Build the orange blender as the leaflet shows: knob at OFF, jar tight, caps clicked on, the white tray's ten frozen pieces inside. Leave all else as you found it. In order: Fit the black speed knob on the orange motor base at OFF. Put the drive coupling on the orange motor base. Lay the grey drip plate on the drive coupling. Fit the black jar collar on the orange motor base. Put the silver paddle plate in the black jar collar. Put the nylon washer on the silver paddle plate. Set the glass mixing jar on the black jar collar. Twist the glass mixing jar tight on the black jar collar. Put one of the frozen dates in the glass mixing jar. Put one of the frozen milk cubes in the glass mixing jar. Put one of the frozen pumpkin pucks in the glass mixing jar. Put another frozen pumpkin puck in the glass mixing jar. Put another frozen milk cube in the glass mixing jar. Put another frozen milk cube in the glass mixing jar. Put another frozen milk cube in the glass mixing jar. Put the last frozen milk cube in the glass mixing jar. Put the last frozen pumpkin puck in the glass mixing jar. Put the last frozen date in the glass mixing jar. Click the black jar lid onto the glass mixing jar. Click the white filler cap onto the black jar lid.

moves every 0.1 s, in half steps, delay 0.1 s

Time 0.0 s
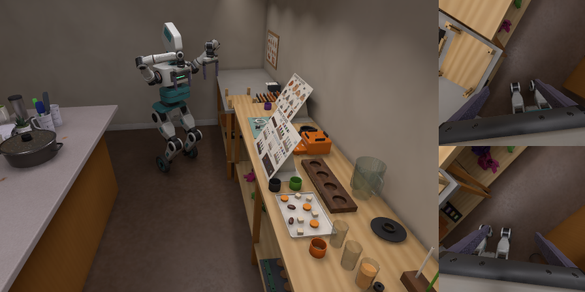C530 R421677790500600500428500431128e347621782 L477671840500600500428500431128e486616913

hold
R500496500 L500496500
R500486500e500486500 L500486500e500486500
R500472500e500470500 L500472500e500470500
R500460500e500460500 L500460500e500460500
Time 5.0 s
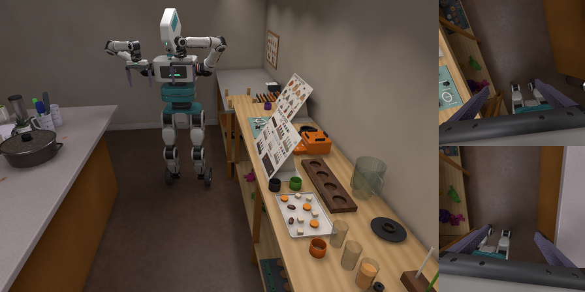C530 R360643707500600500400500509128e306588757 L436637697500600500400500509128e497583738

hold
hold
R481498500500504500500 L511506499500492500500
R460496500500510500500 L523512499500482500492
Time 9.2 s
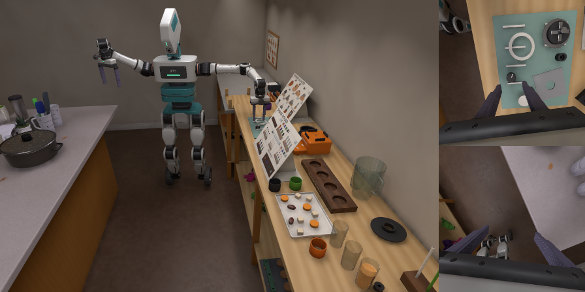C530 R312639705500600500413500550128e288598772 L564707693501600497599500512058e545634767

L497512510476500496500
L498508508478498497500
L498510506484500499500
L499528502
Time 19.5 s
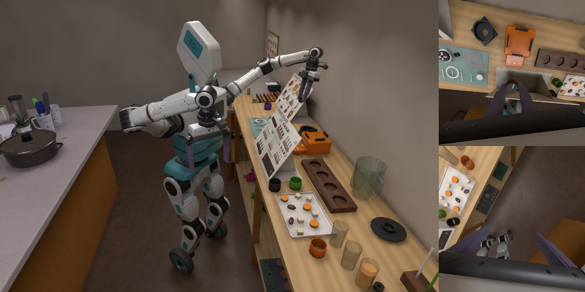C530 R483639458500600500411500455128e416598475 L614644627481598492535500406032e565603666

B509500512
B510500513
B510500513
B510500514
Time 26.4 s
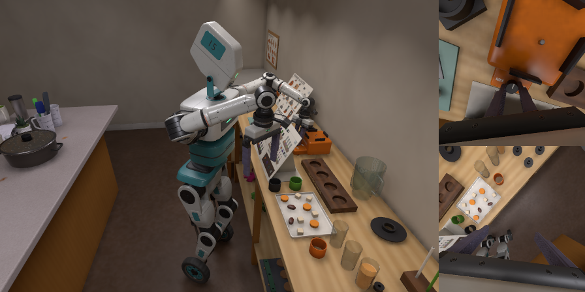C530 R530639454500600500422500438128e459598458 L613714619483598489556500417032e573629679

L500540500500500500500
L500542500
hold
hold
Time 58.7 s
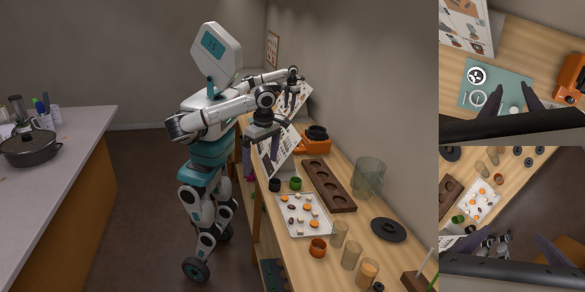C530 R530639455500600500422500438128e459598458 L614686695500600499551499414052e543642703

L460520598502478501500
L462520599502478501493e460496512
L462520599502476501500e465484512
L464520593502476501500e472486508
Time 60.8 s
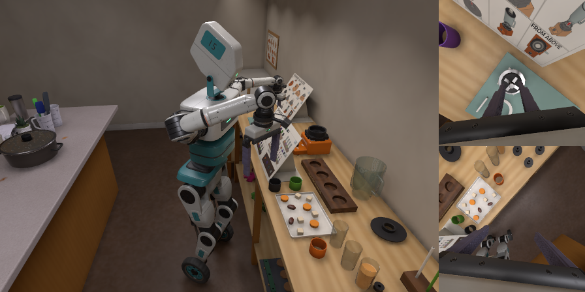C530 R530639455500600500422500438128e459598457 L600713730500600500574500433038e528645707

L500510500
hold
hold
L500500500
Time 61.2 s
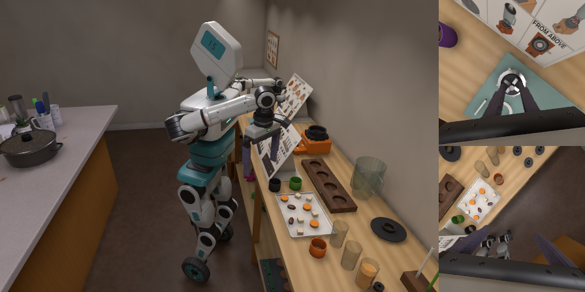C530 R530639455500600500422500438128e459598457 L600716730500600500574500433038e528645707

hold
hold
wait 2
L501478498e498506499
L502456492
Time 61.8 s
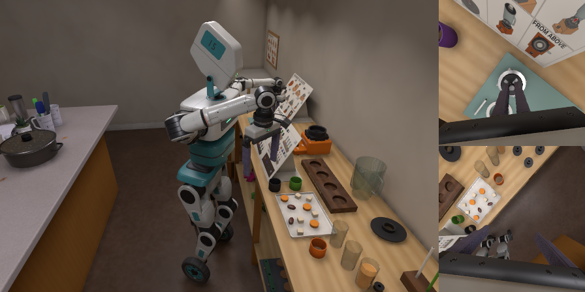C530 R530639454500600500422500438128e459598457 L600716730500600500574500433015e528645707

L514448464
L526452433
L535458417
L536464413
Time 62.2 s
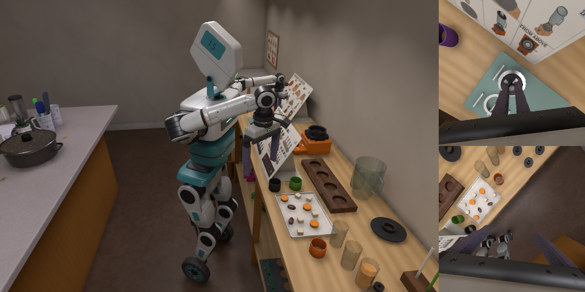C530 R529639455500600500422500438128e459598457 L603706722500600500574500433015e529645707

L535466410e532494491
L535466410500498500500e537496489
L535466410
L535466410
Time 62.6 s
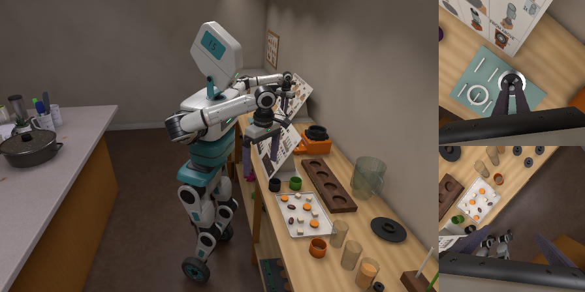C530 R530639455500600500422500438128e459598458 L611698703500600501575500433015e537643705

L535466410
L534466412
L535464410
L536464413
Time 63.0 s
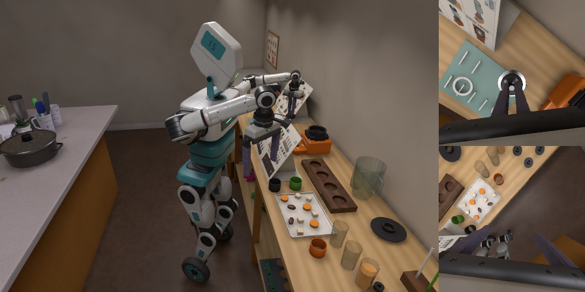C530 R530639455500600500422500438128e459598458 L619691683500600501575501434015e547639701

L536462413498498499500
L534462412
L534462412
L534460412e551466451
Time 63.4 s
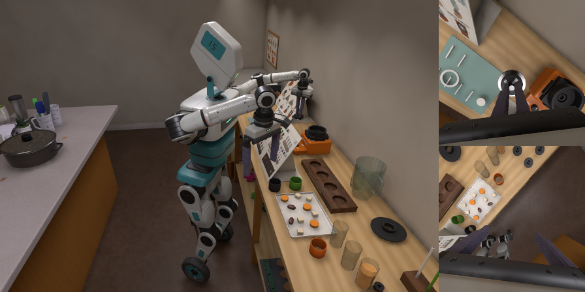C530 R530639455500600500422500438128e459598458 L626683664500600500575500434015e560634693

L536460415
L536460413
L535470410500498500500
L536478409
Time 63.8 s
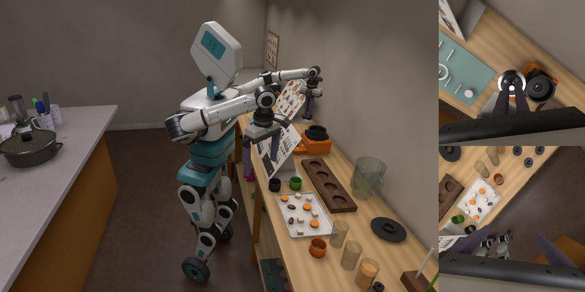C530 R530639455500600500422500438128e459598457 L634674645500600500575500434015e572627681

L536488409
L534498414
L525518443
L510532476
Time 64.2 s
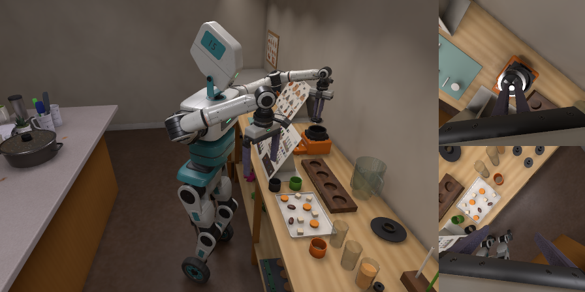C530 R530639454500600500422500438128e459598457 L642672625499600500576501435015e581623664

L503524497
hold
hold
hold
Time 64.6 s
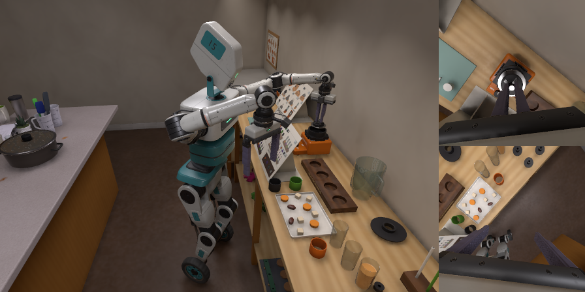C530 R530639455500600500422500438128e459598457 L644676622500600500576500435015e583625662

hold
hold
hold
hold
L498514499
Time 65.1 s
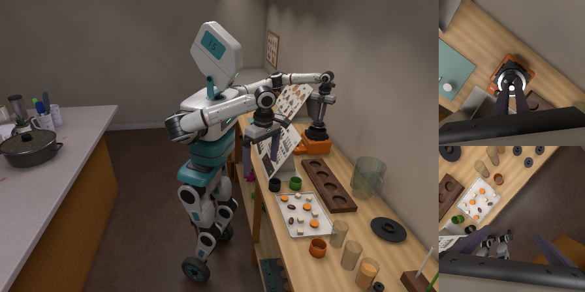C530 R530639454500600500422500438128e459598457 L643676622500600500576500435015e583625663

L498528499
L498532499
L498532499
L500530500
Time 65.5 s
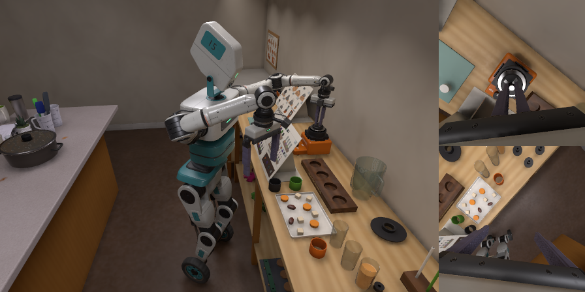C530 R530639455500600500422500438128e459598457 L643682621500600500576500435015e582627664

L500530500
L500528500
L500524500
hold
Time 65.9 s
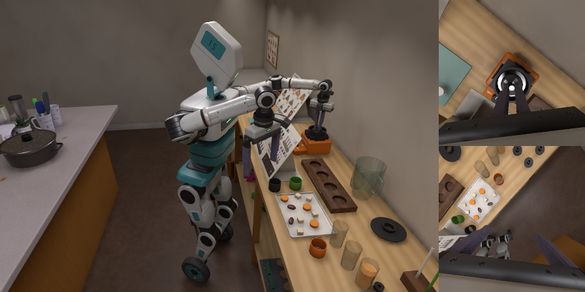C530 R530639455500600500422500438128e459598457 L643689622500600500576500435015e582629665

L500502500
hold
hold
L500500500500498500515
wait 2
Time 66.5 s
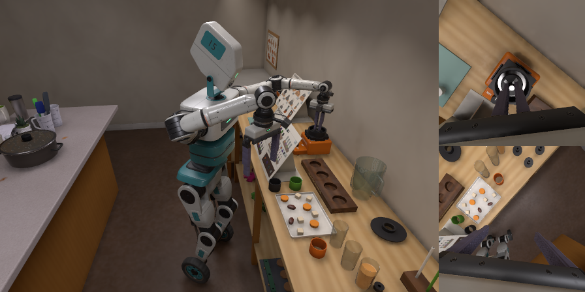C530 R530639455500600500422500438128e459598457 L643690622500600500576500435015e582630665

hold
hold
hold
L500488500
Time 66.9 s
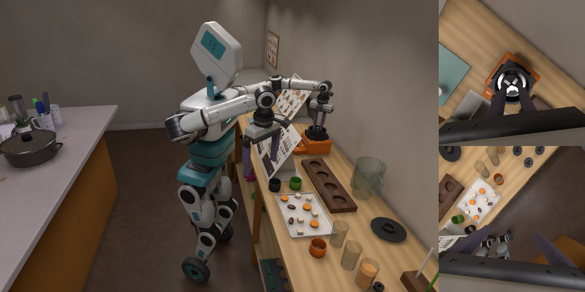C530 R530639454500600500422500438128e459598457 L643690622500600500577500436030e582630665

L500466500
L489452513500494500500
L471456539502482501500
L455470563501470503500e464490560
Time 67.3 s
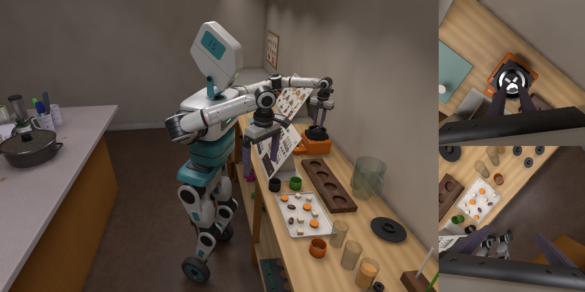C530 R530639454500600500422500438128e459598457 L642684623500600500578500437030e582628665

L445488579499462502500
L441500584501460504500
L439504585501460504500
L439508585501458504500
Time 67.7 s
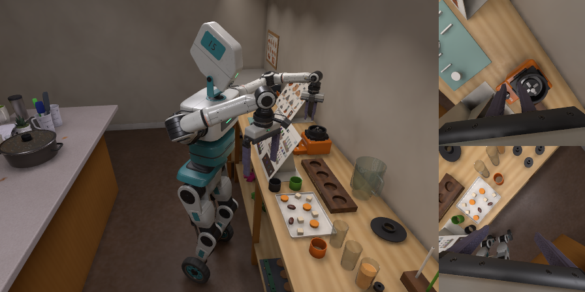C530 R530639455500600500422500438128e459598458 L631680639499600500591501459030e572628681

L439512585503458505500
L441516586505458504500
L441520584503460503500
L442522582503460503500
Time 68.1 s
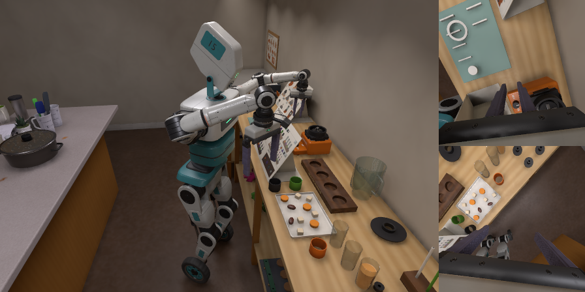C530 R530639455500600500422500438128e459598458 L618682657496600501599504491030e558634694

L441522584505458504500
L440524584504460506500
L440524582503460503500
L442524582503460503500
